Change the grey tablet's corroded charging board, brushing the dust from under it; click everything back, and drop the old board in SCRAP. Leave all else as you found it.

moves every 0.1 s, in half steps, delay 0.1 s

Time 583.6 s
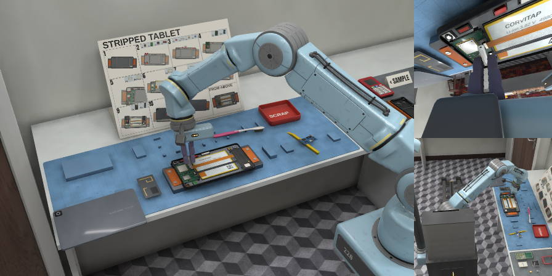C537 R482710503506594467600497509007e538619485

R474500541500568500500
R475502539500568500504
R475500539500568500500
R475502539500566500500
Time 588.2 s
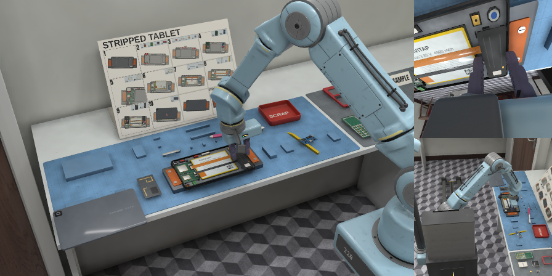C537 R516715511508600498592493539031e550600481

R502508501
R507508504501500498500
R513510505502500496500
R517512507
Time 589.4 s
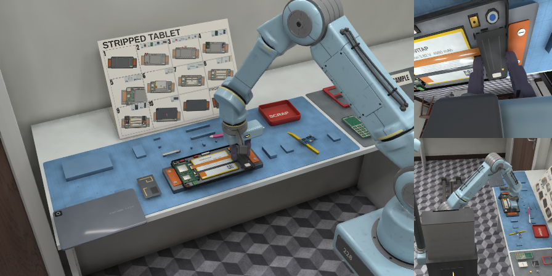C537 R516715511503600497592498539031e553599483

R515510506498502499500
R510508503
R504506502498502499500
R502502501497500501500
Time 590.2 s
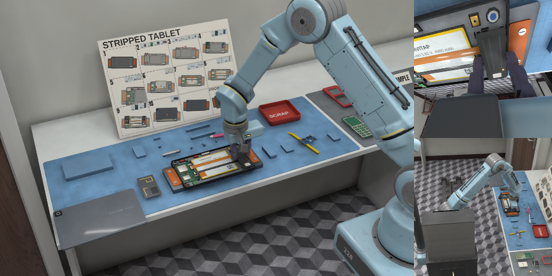C537 R516715511503600496592499539031e554599483

R498500499503500490504
R498500499504500493500
hold
hold
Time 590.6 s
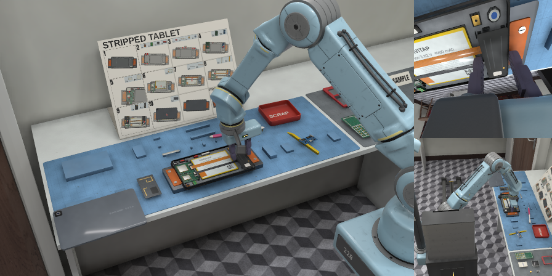C537 R515715511508600499592493539035e550600480

hold
R498502504505500503500
R498502504509500505500
R501500503506500506500
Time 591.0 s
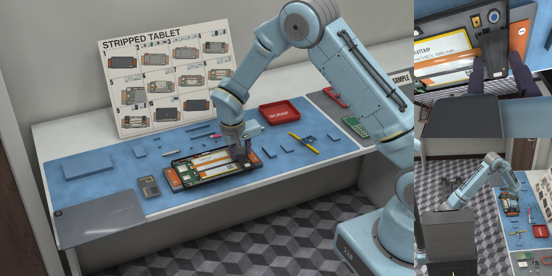C537 R515715511507600502592493538035e549599479

R502500501502500505500
R502502501499500506500
R500504500496500507500
hold
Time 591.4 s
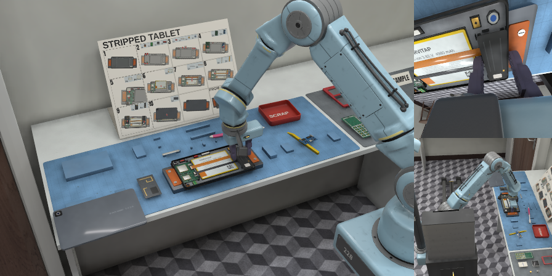C537 R515715511502600502592498538035e552598481

hold
hold
R500502500500500500495
hold
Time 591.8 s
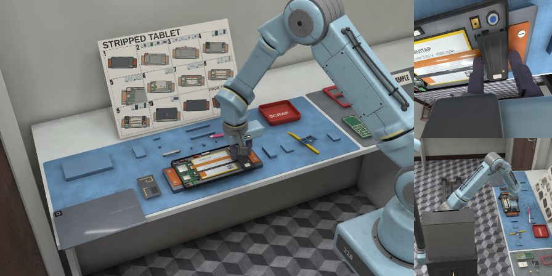C537 R516715512502600501592498538035e552598481

hold
hold
hold
R500502500499500502497
hold
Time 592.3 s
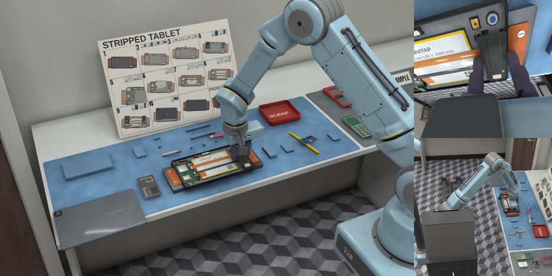C537 R516715512502600501592498538032e552598481

hold
R498498499
R500494500
R502484501
R507476504
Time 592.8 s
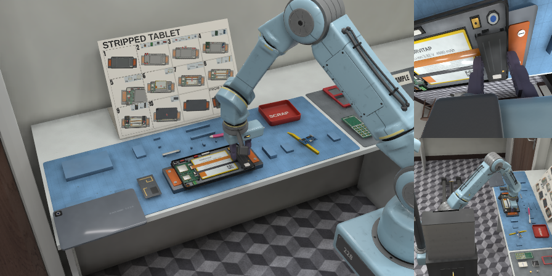C537 R516715512501600501592498538032e552598481

R534482518498500499500
R566490533496500498500
R584498542495500497500e556490539
R584504542495500497500
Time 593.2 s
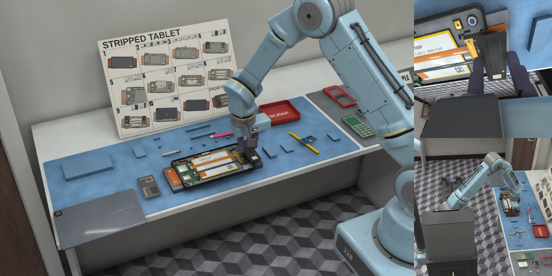C537 R523711515502600500592498538032e558595483

R560522532
R535538516
R513530505
R504512502
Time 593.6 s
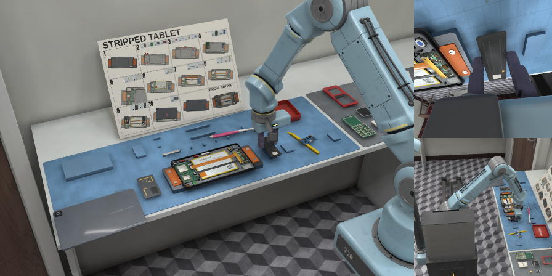C537 R537716522503600497592498538032e565597491

R500502500500500500500
hold
hold
hold
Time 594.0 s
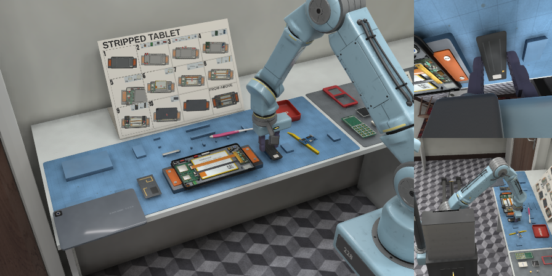C537 R537717522503600497592498538032e565598492

R500504500
R500506500
R500506500499498502500
R500504500499498502505
R500502500500500500500
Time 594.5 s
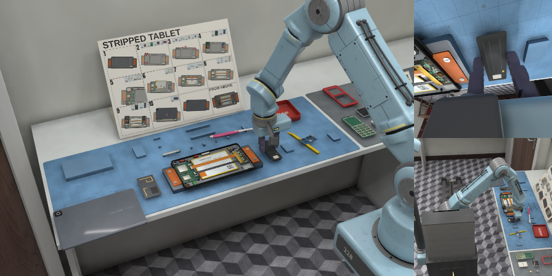C537 R537718523502600497592499539032e565598493

hold
hold
hold
hold
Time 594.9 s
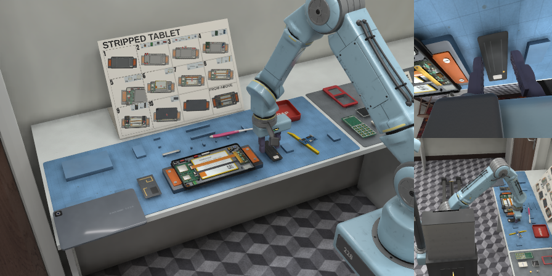C537 R537718523503600497592499539037e565598492

R500490500
R496478498498500499476
R478468486492500498500
R456464472483500493500
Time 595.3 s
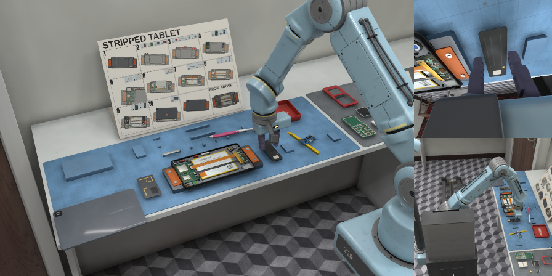C537 R536715522503600496592499539029e566597491

R436476459473500490500
R424494451467500489500
R433510456470502489500
R451518465478500491500
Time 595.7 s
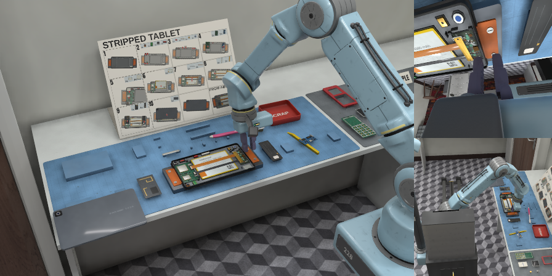C537 R521711512511596474592500539013e558603491

R475516482488500496500
R491508495
R500502500
hold
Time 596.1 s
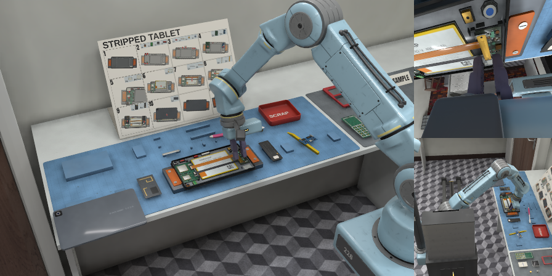C537 R517714509513594469592500539013e555606492

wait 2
R500506500
R501510503
R501508503
R502504501
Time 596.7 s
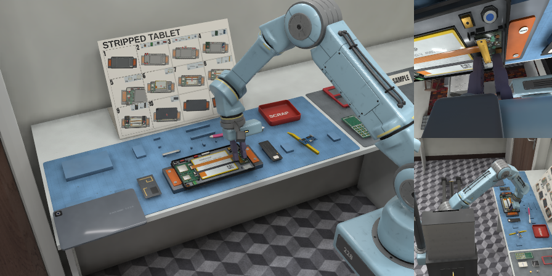C537 R517715510513594469592500539013e555607493

hold
R502502501500500500494
hold
hold
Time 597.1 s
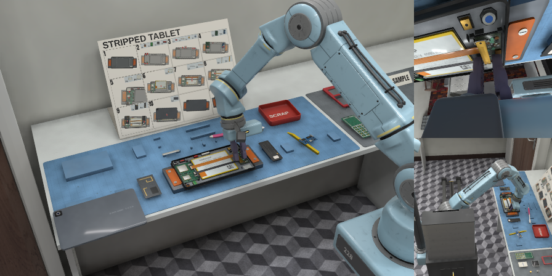C537 R518715510513594469592500539010e555607493

hold
hold
R500502500500500500497
hold
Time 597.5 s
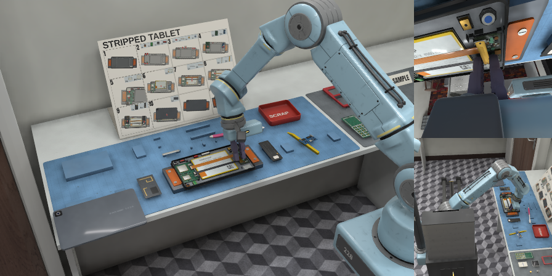C537 R518715510513594469592500538009e555607493

hold
R500498500
R500492500
R496476503500506500500
R489462508500514500500
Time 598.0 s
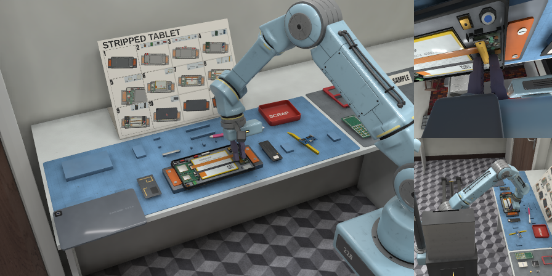C537 R517713510512594468593500537009e556606492

R475474516500534500500
R464488526500552500500e502510510
R456496531500562500500
R455500533500564500500
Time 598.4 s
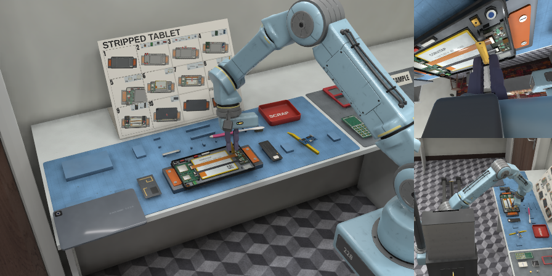C537 R510709515501594466600500502009e556607493

R455502530500562500500
R456500531500564500500
R456500531499564502500
R456500531501562503500
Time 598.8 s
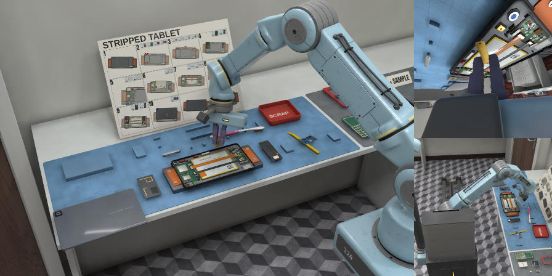C537 R500709522485594469589500455009e553610493

R455500530502564501500
R455500530500564500500
R456504531500562500500
R459510530500560500500
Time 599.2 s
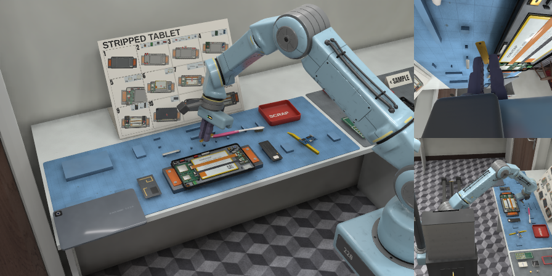C537 R491709528473594478563500422009e549611491

R468530522500544500500e479526500
R483546511502524501500
R494538506502510501500
R498514499
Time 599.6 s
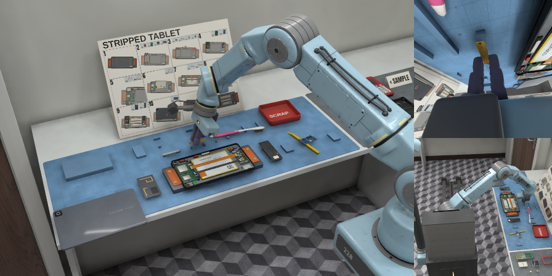C537 R486717532468594487538500408009e544618491

R500502500500500500500
hold
hold
R500504500
R500508500
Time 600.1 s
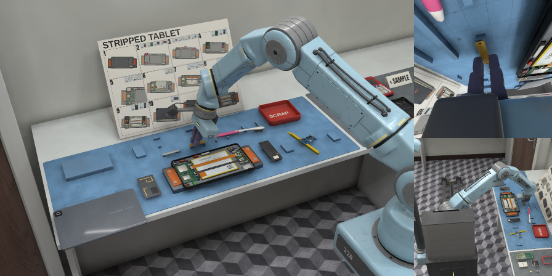C537 R485717532468594487538500408009e543618491

hold
R500504500500502500507
hold
hold
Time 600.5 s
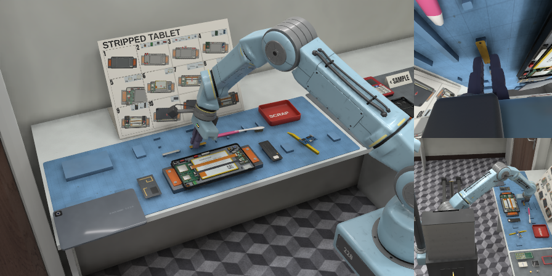C537 R485718532468594487538500407014e543619491

hold
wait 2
R500488500
R503474499500500500496
R519460485
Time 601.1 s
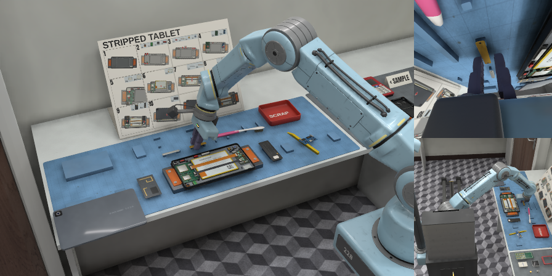C537 R485717532468594487537500407016e544617490

R539454469501498498500
R563468450
R579488436501500498500
R587498430500500496500
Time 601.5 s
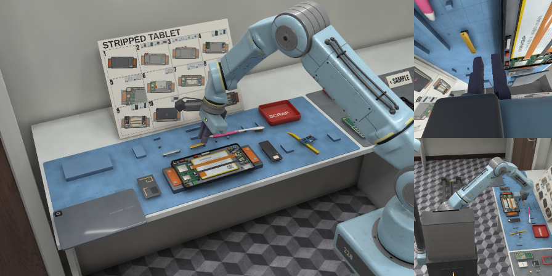C537 R496709523469594488538500408012e551603485

R584502431
R568516443
R547526462
R522522480499500497500
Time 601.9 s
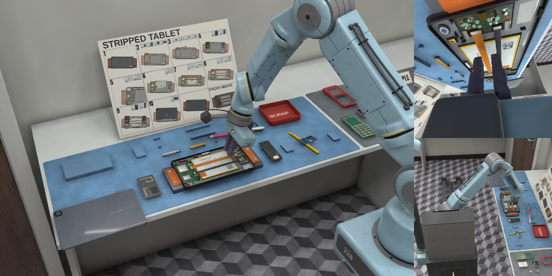C537 R512711510470595488538500408012e559595484

R506512494
R500504500
hold
hold
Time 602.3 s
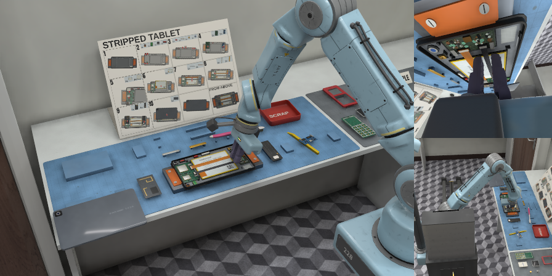C537 R514714509471595488538500408012e558596484

hold
R500506500
R498512499
R499510497
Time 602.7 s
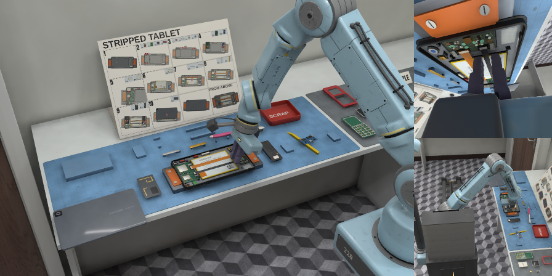C537 R514715509471595488538499408012e558597485

R501504498
hold
hold
R501502498500500500495
hold
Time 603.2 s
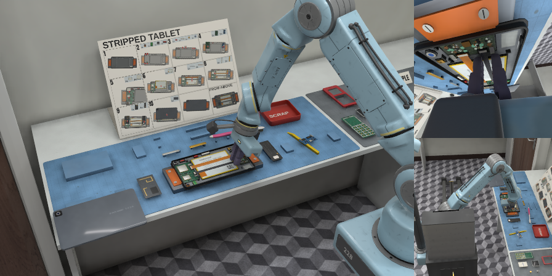C537 R514715508471595488538500408011e558597485

R500500500
hold
R500500500500500500497
hold
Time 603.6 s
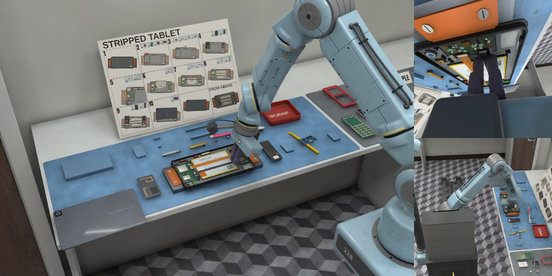C537 R514715508471595488538500408007e558597485

hold
R500496500
R499488502
R499472511
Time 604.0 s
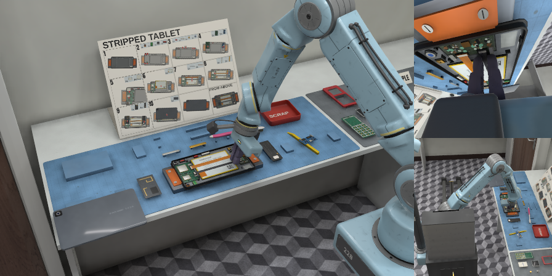C537 R514715508471595488538500408007e558597485

R492464528
R483474561e500508509
R476492592
R472502608
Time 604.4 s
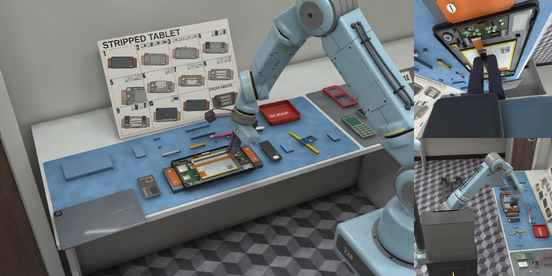C537 R511709518471595488538500408007e558598486

R470500608
R472500609
R472502608
R471504602
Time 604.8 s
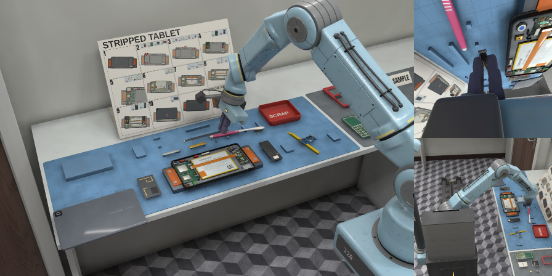C537 R505709542472595487538499408007e553612496

R472508596
R481526569
R490546536
R496540512
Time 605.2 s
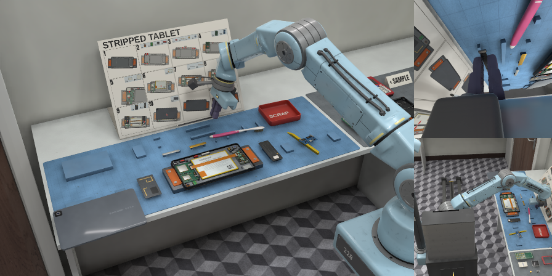C537 R500712559472595487538499408007e551626503

R499520502
hold
hold
hold
